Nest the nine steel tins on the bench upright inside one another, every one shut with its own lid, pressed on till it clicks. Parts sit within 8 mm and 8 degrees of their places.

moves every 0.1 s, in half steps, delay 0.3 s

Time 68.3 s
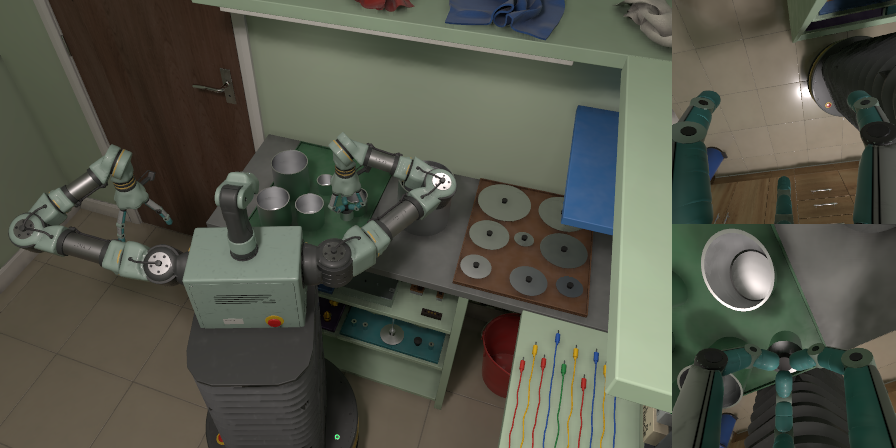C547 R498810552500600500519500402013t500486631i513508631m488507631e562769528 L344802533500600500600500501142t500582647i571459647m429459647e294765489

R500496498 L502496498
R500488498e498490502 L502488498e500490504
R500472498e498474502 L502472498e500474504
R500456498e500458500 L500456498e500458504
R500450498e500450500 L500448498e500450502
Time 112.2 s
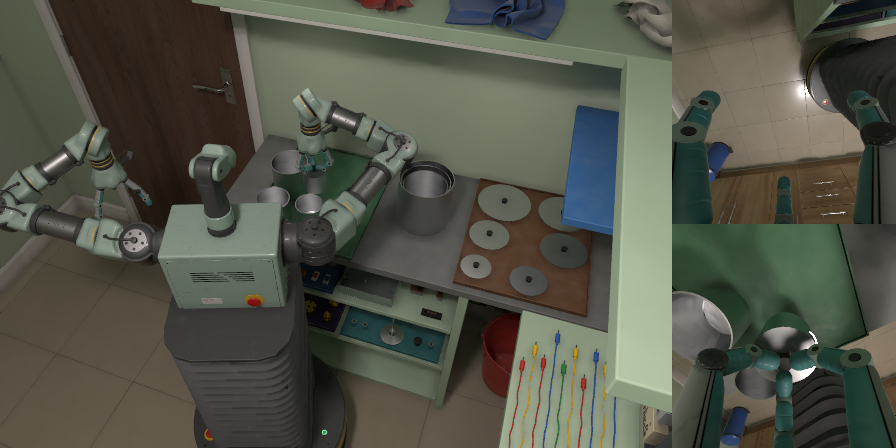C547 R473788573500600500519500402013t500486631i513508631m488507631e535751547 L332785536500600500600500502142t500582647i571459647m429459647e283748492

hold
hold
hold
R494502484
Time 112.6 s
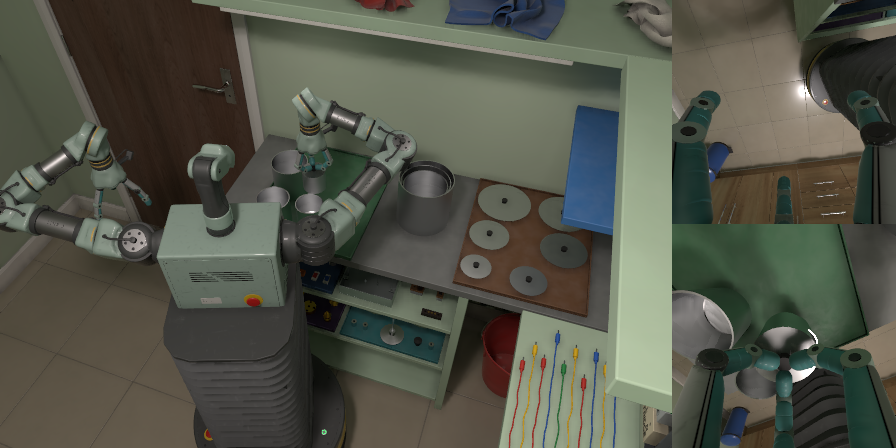C547 R473788573500600500518500402013t500486631i513508631m488507631e535751547 L332785536500600500600500502142t500582647i571459647m429459647e283748492

R490510468
R484518450
R481524440
R481522442
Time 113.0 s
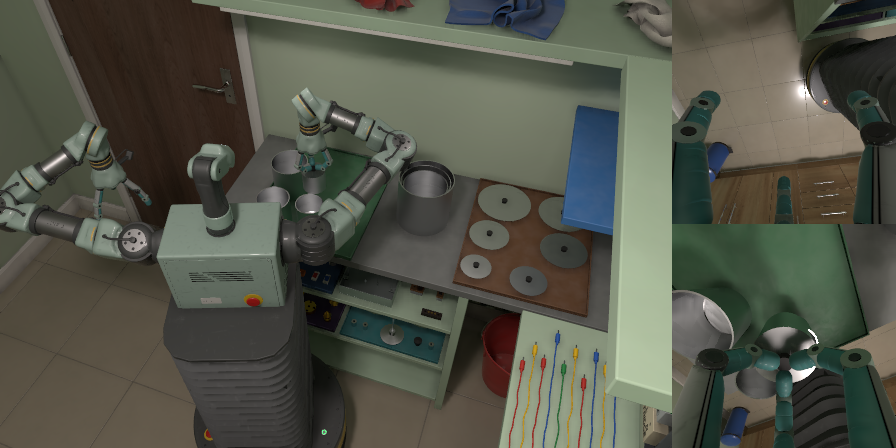C547 R473788573500600500518500402013t500486631i513508631m488507631e535751547 L332785536500600500600500502142t500582647i571459647m429459647e283748492

R482518450
R488510468
R494504482
hold
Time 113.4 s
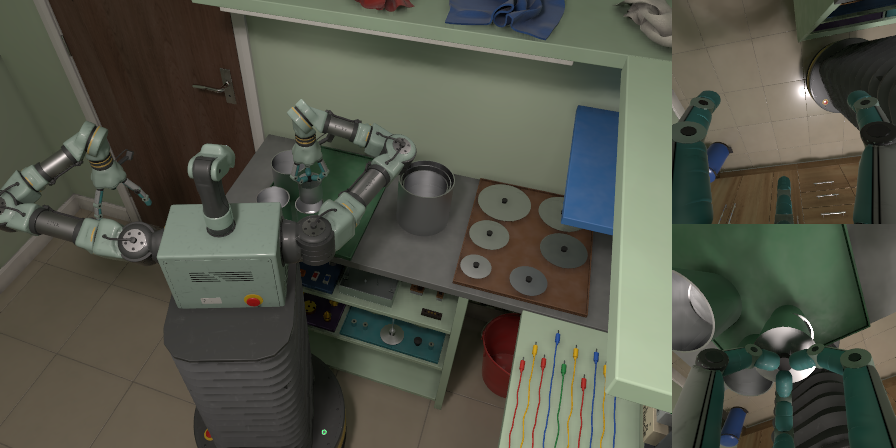C547 R470792564500600500518500402013t500486631i513508631m488507631e534754548 L332785536500600500600500502142t500582647i571459647m429459647e283748492

hold
hold
R502508498
R502522498
R502540498
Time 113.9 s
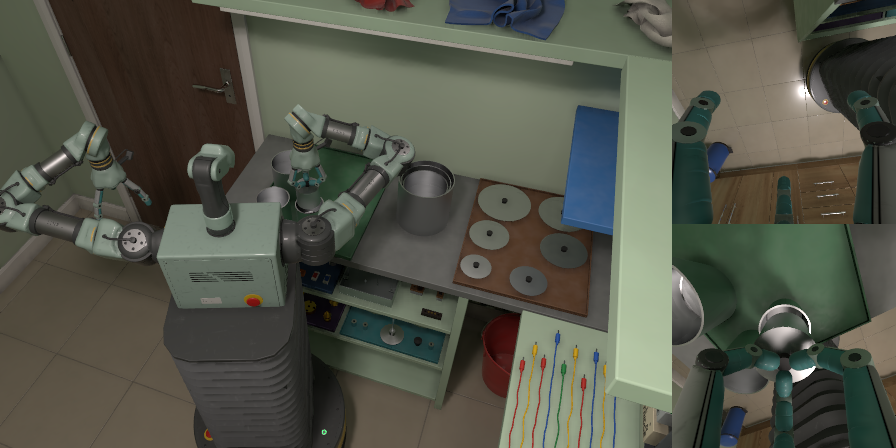C547 R468793561500600500518500402013t500486631i513508631m488507631e534756548 L332785536500600500600500502142t500582647i571459647m429459647e283748492

R502552498
R502562498
R502566498
R502570498
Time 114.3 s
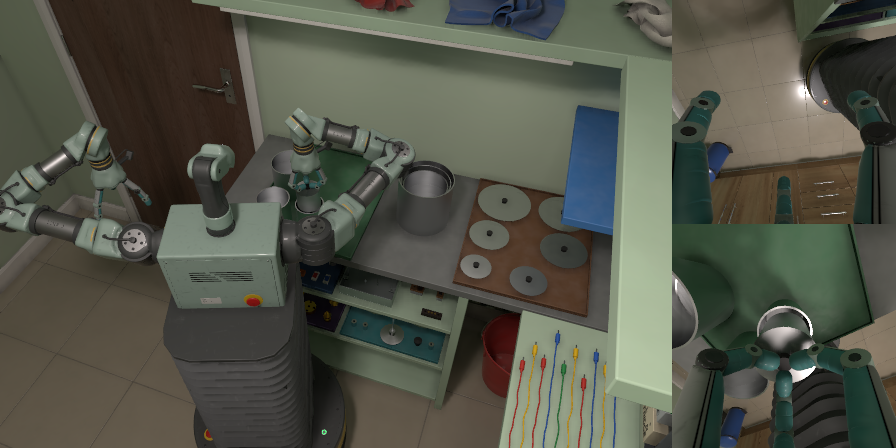C547 R468797561500600500519500402013t500486631i513508631m488507631e534758548 L332785536500600500600500502142t500582647i571459647m429459647e283748492

R502570496
R502564496
R502554498t500509493i488493490m513493490
Rt500503498i496497497m505497497
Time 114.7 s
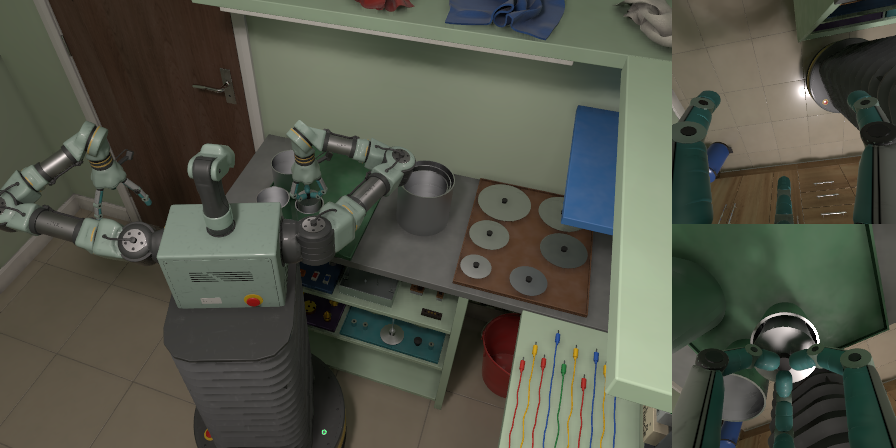C547 R468808562500600500519500402013t500486631i513508631m488507631e535765548 L332785536500600500600500502142t500582647i571459647m429459647e283748492

R500512498t500499500i501500500m499500500
R500498498t500498500i502501500m498501500
Rt500496500i503502500m497502500
Rt500496500i503502500m496502500
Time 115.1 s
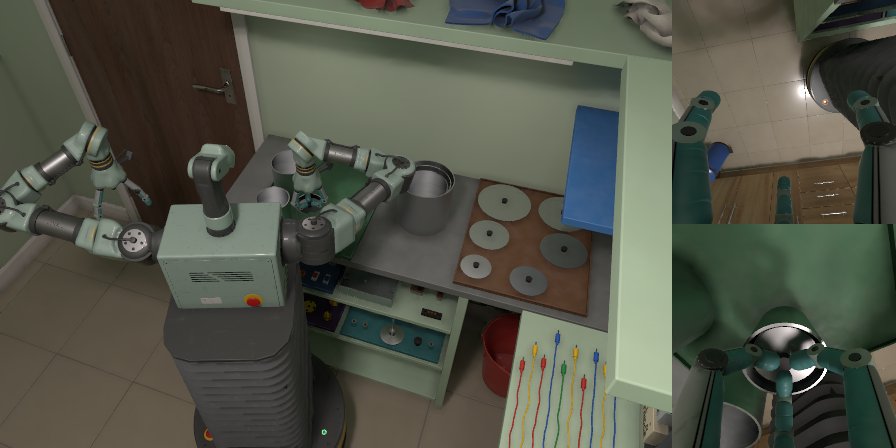C547 R469816562500600500519500402013t500486631i513507631m488507631e536771546 L332785536500600500600500502142t500582647i571459647m429459647e283748492

Rt500496501i503502501m496502501
Rt500497501
Ri502501501m498501501
R504484496t500498501i502501501m498501501
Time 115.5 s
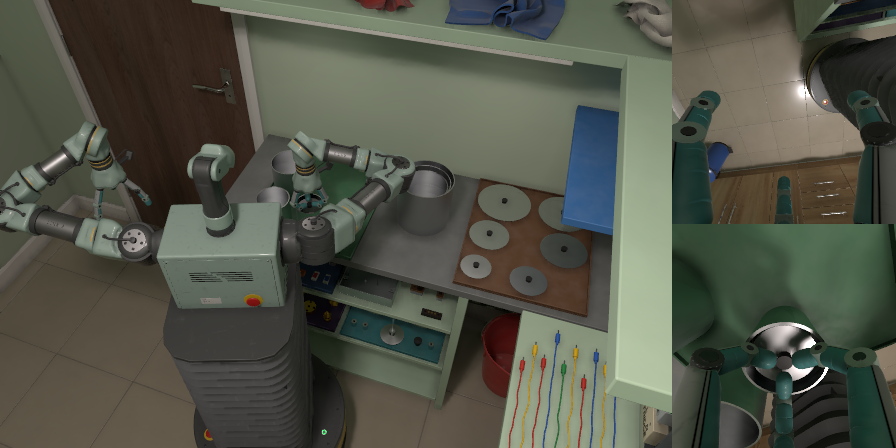C547 R468816561500600500518500402020t500482631i516509631m484509631e536771546 L332785536500600500600500502142t500582647i571459647m429459647e283748492

R506462494t500498500
R522432488e512464494
R544406480
R572402471
R600416465500502500500
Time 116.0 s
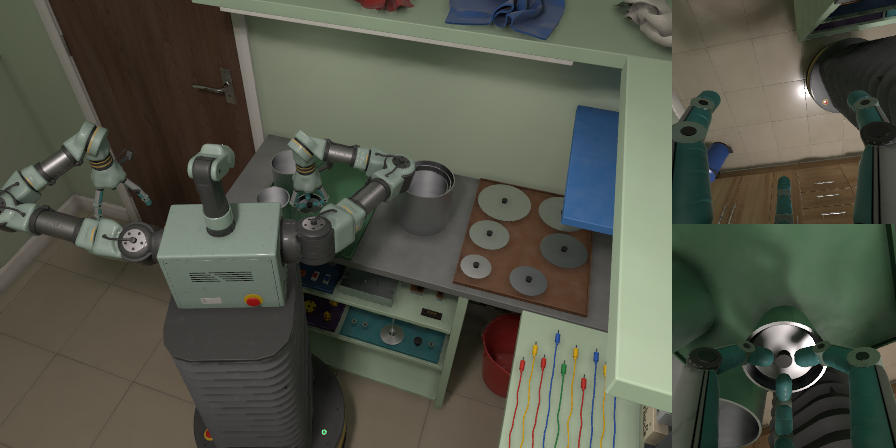C547 R469815561500600500518500402026t500479633i518510632m482510633e536770546 L332785536500600500600500502142t500582647i571459647m429459647e283748492

R622444461
R636476461
R642502461500502500500
R642522461500504500500
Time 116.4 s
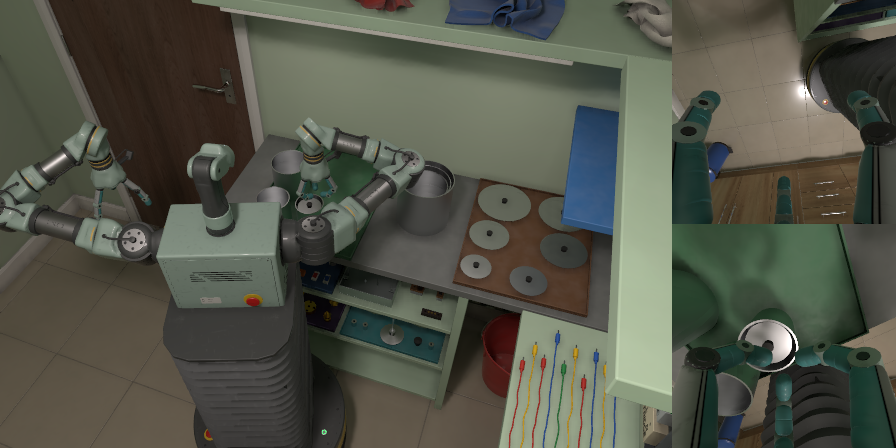C547 R477801558500600500518501402027t500478632i518511632m481511633e543762541 L332785536500600500600500502142t500582647i571459647m429459647e283748492

R640534457
R638540451
R635542441498504498500
R631540431
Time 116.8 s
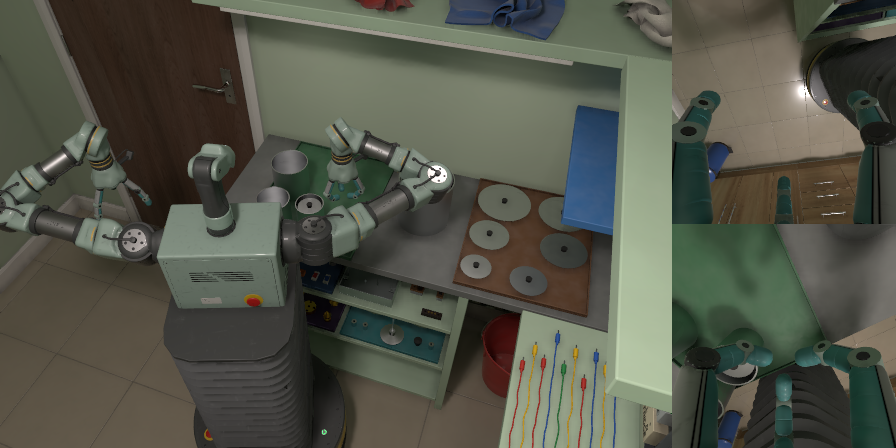C547 R499799552499600501517501401027t500478632i518511632m481511633e559759521 L332785536500600500600500502142t500582647i571459647m429459647e283748492

R625538423500504498500
R621534415
R619530413502504500500
R621528413
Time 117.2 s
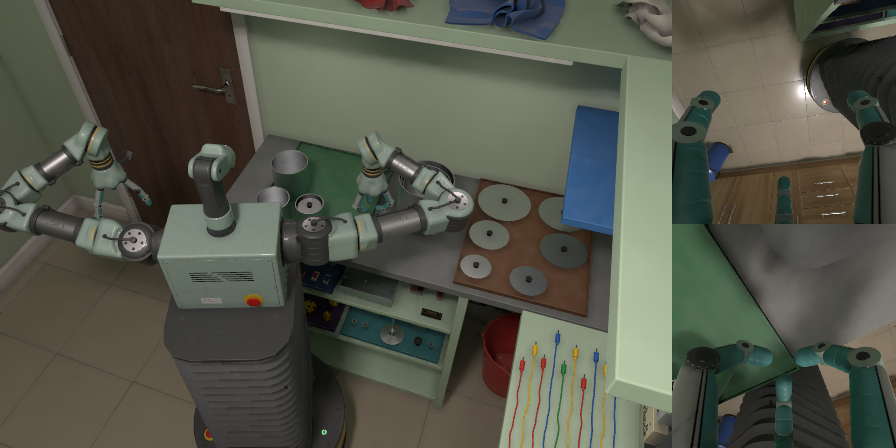C547 R520806544499600500515500401027t500478632i518511632m481511633e569760496 L333785536500600500600500502142t500582647i571459647m429459647e283748492

R625528419500504500500e487478356
R629530425
R633532435500504498500
R637534443
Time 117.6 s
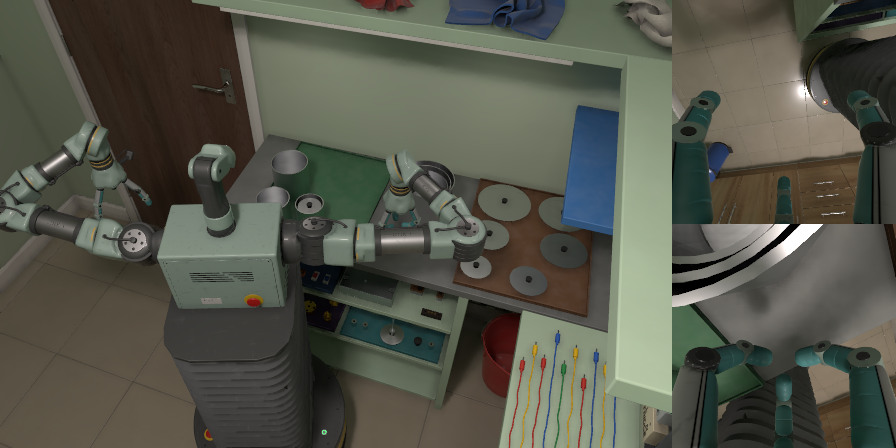C547 R539811532499600500513500401027t500478632i518511632m481511633e571756469 L333785536500600500600500502142t500582647i571459647m429459647e283748492

R638536451500504498500
R640538457e490494468
R640538461e496504486
R638540463500502498500
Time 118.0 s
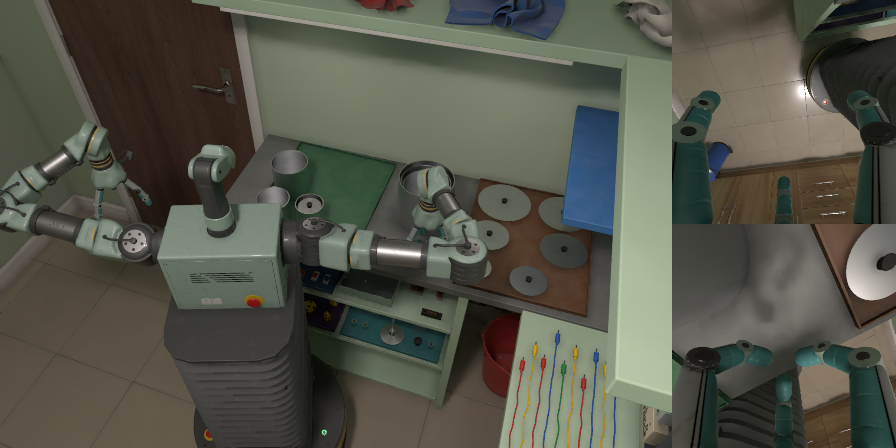C547 R559816521499600500512500401027t500478632i518511632m481511633e568753451 L333785536500600500600500502142t500582647i571459647m429459647e283748492

R626536469
R604532473
R572522481
R540510488
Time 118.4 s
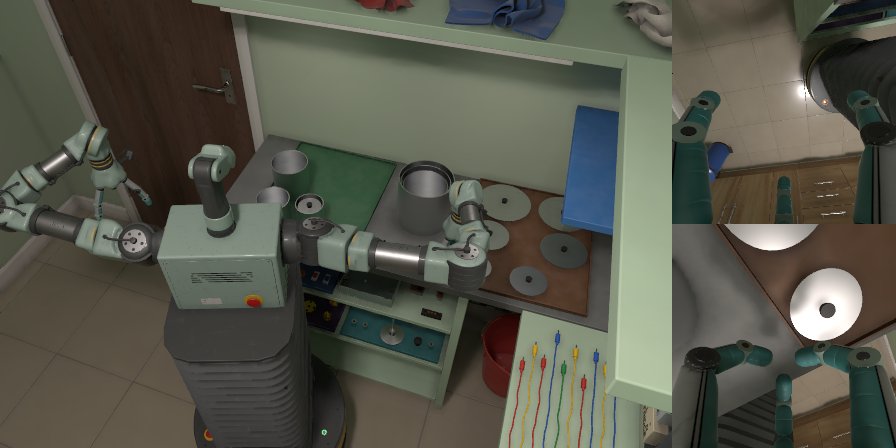C547 R581823515499600500510500401027t500478632i519511632m481511633e567752447 L333785536500600500600500502142t500582647i571459647m429459647e283748492

hold
R504498496
hold
hold
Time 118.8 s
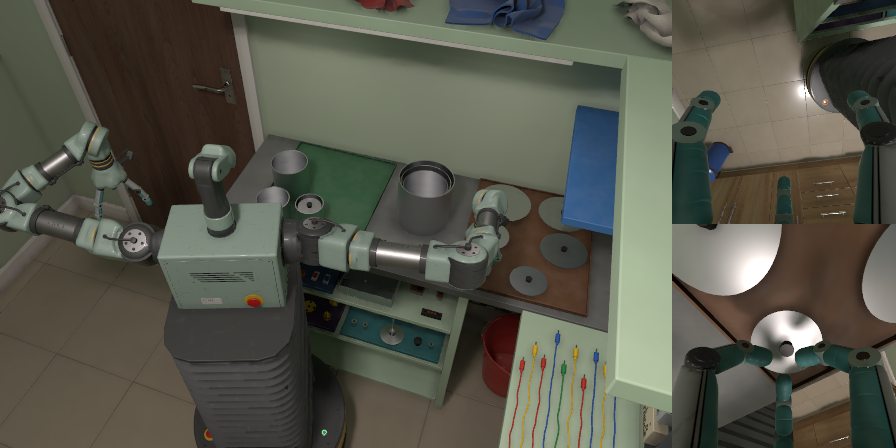C547 R595827512499600500510500400027t500478632i519511632m481511633e568753449 L333785536500600500600500502142t500582647i571459647m429459647e283748492

hold
hold
R498496500
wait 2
R496512500
R496528500
R496538500
R498536500t500505500i496498500m504498500
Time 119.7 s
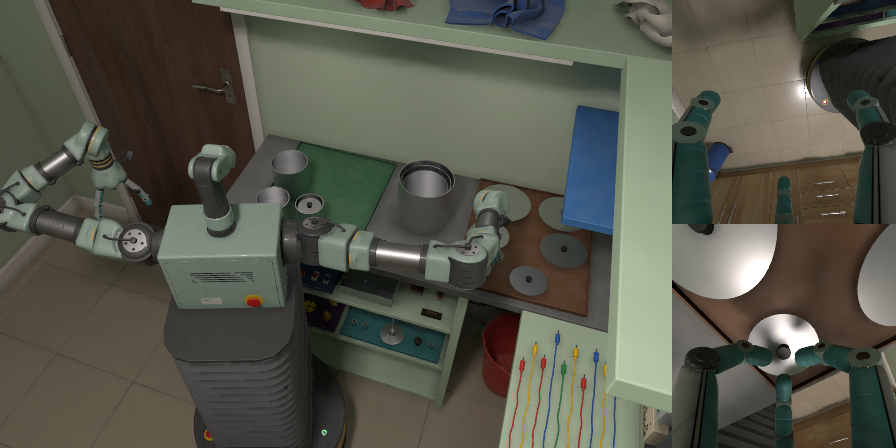C547 R596827512500600500510500400027t500478632i519511632m481511633e568753449 L333785536500600500600500502142t500582647i571459647m429459647e283748492

R498524500e502514504
R498512498t500505500i496498500m505498500
Rt500504500i496497500m505497500
Rt500503500i496497500m504497500
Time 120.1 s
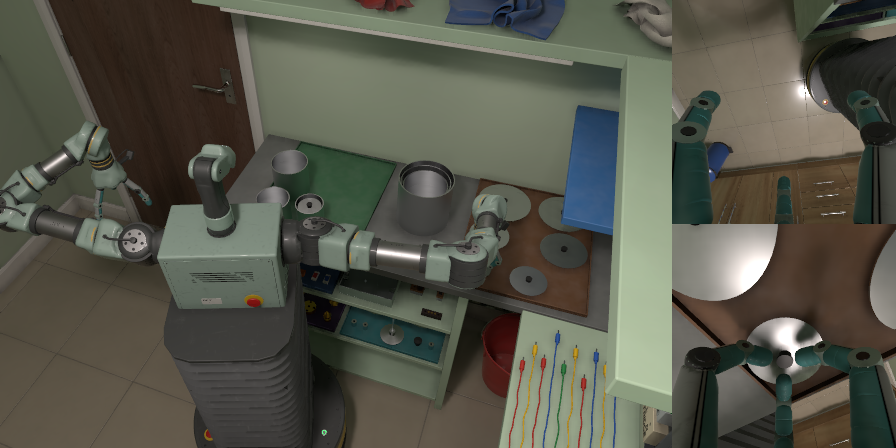C547 R595832512500600500510500400026t500479632i518510633m482510633e568754450 L333785536500600500600500502142t500582647i571459647m429459647e283748492

R500498498t500499500i499500499m501499499
Rt500504497i493496495m507496495
Rt500510493i486492489m514492489
Rt500514490i482490484m518490484
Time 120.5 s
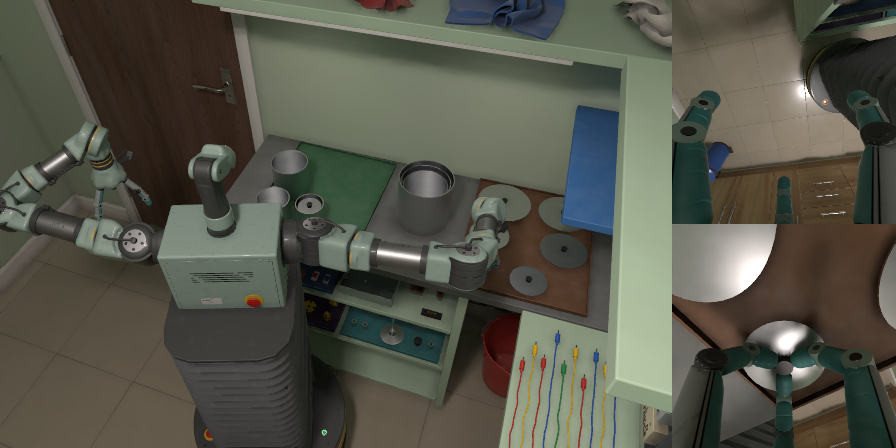C547 R595834512500600500510500400016t500484633i514508633m486508633e568755450 L333785536500600500600500502142t500582647i571459647m429459647e283748492

R498482500i483491486m517491486
R494458504t500512492
R486424514
R472394526
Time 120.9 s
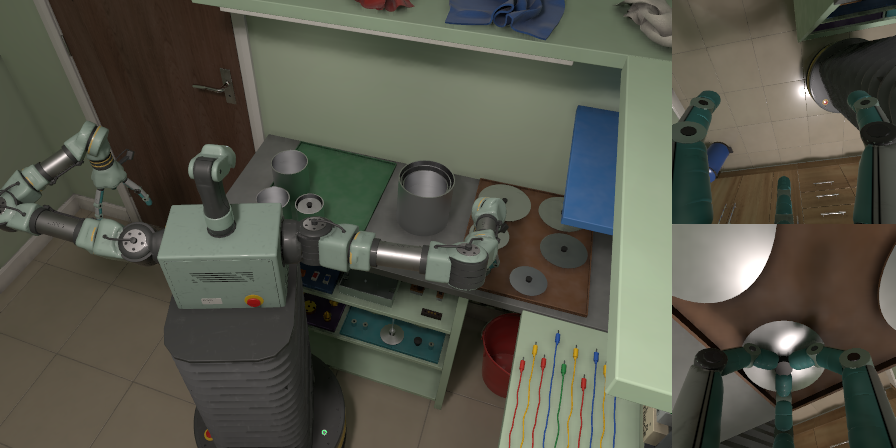C547 R596834512500600500510500400013t500485631i513507631m488507631e568755450 L333785536500600500600500502142t500582647i571459647m429459647e283748492

R454378536e500474508
R434374539e500478508
R412384537
R390402533
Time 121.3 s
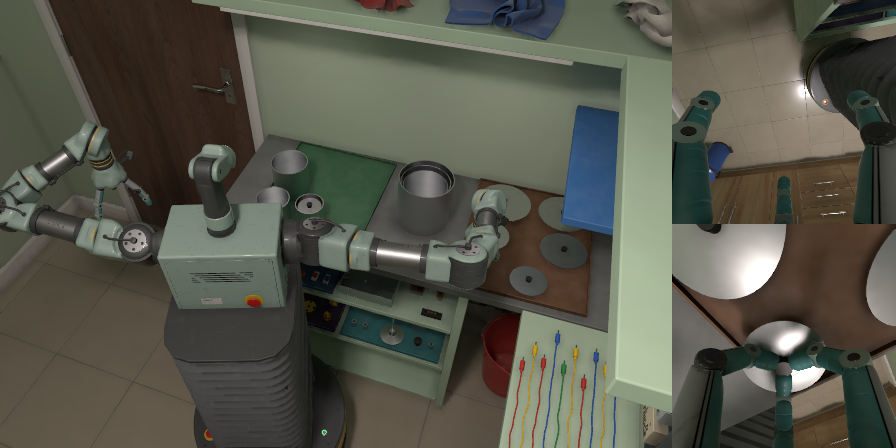C547 R594826514500600500510500400012t500485631i512507631m488507631e568753450 L333785536500600500600500502142t500582647i571459647m429459647e283748492

R372426527
R360446523e506504520
R352464523
R350476527
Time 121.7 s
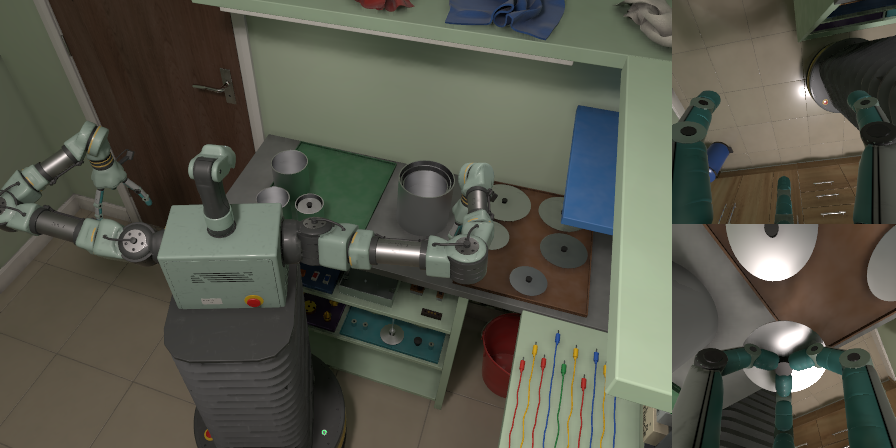C547 R582808520500600500510500400012t500485631i512507631m488507631e568749451 L333785536500600500600500502142t500582647i571459647m429459647e283748492

R352488537
R356494549
R361500563t500512492i484490488m516491488
R365502573
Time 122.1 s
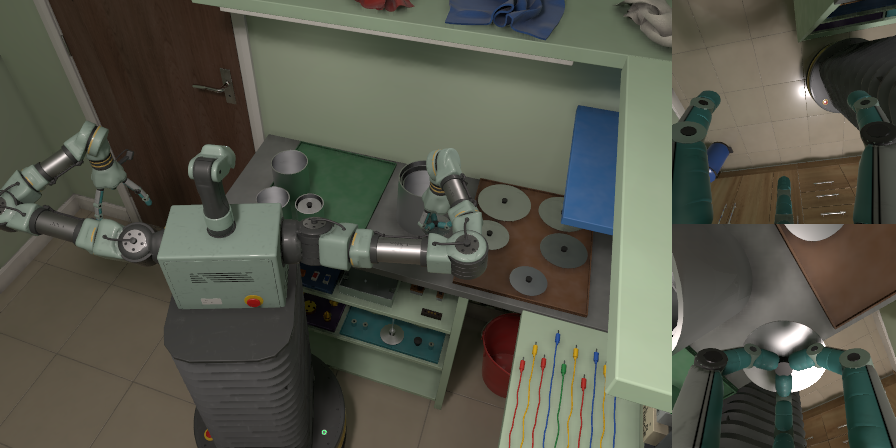C547 R560801524501600500510500400012t500485631i512507631m488507631e569750455 L333785536500600500600500502142t500582647i571459647m429459647e283748492

R369506581
R371508583
R369510581e470546678
R365510575e454540676
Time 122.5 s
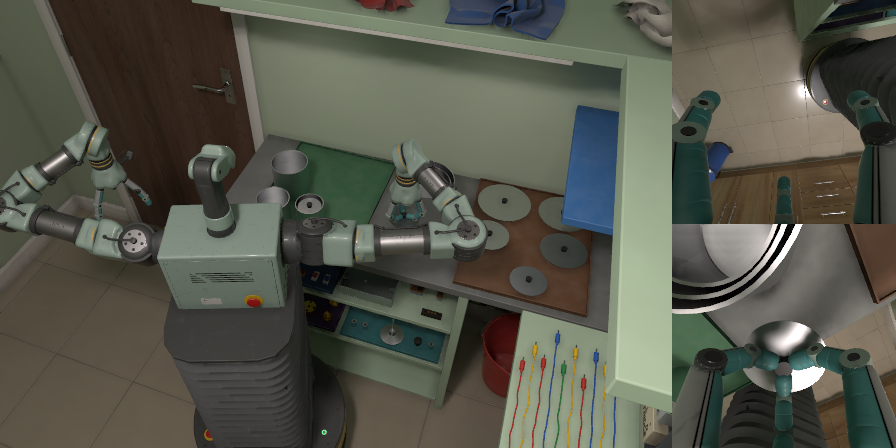C547 R538800533501600500510500400012t500485631i513507631m488506631e571755473 L333785536500600500600500502142t500582647i571459647m429459647e283748492

R361512565e440534669
R357512555e429534663
R354514547e415532657
R352516541
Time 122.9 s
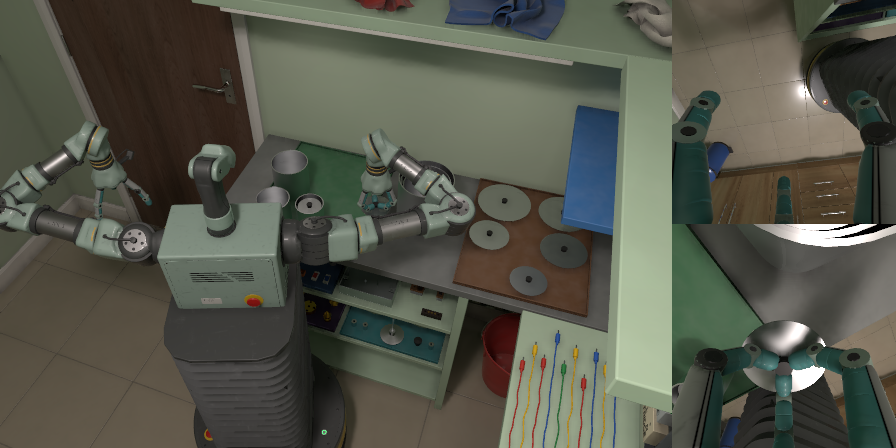C547 R518802546500600500510500400012t500485631i513507631m488506631e568762501 L333785536500600500600500502142t500582647i571459647m429459647e283748492

R352516537
R354518535e389514627
R368516531
R390514527502500502500
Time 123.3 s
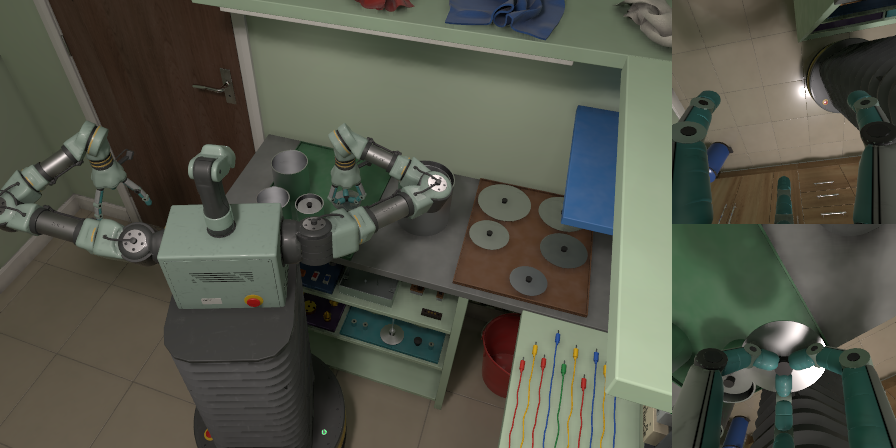C547 R495805555500600500510500400012t500485631i513507631m488506631e555767526 L332785536500600500600500502142t500582647i571459647m429459647e283748492

R422510517
R456504510
hold
hold
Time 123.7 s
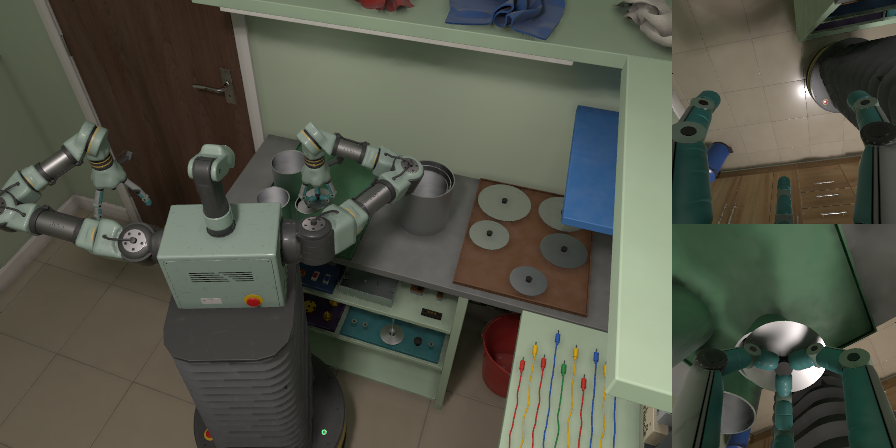C547 R474808560501600500510499400012t500485631i513507631m488506631e539769544 L332785536500600500600500502142t500582647i571459647m429459647e283749492

hold
hold
hold
hold
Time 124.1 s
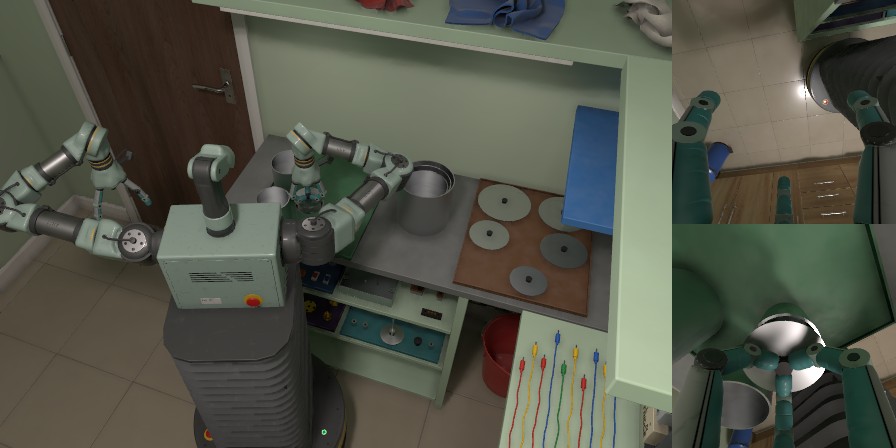C547 R468809562500600500510500400012t500485631i513507631m488506631e534770548 L332785536500600500600500502142t500582647i571459647m429459647e283749492

R504500498
Rt500512491
hold
R504498498
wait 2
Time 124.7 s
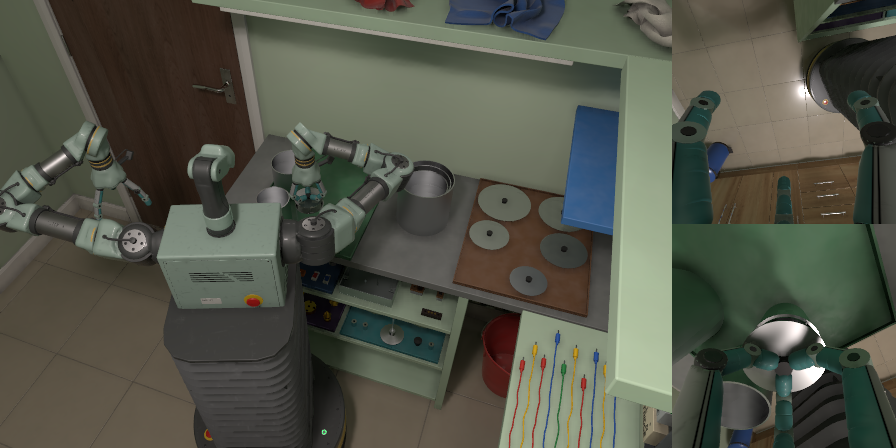C547 R468809562500600500510500400012t500485631i513507631m488507631e534770548 L332785536500600500600500502142t500582647i571459647m429459647e283749492

R502510496
R502524494
R502534494
R502536496
R500534498500500500500
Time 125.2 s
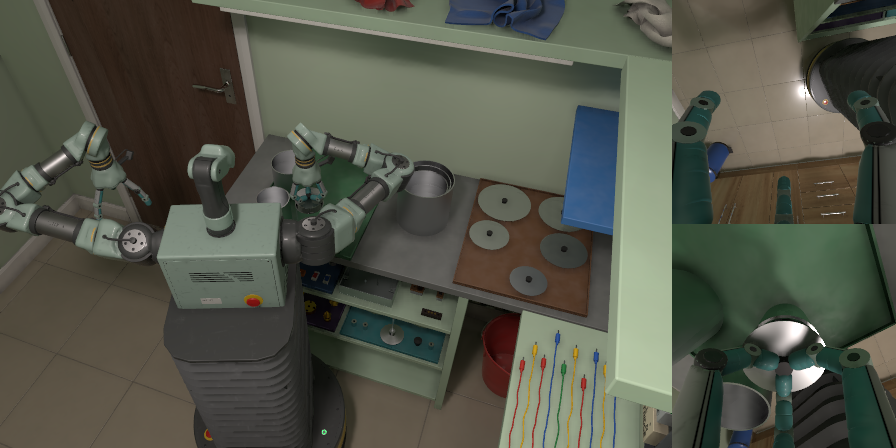C547 R469809562500600500510500400012t500486631i513507631m488507631e534770547 L332785536500600500600500502142t500582647i571459647m429459647e283749492

R500532498
R500522498
R502520498
hold
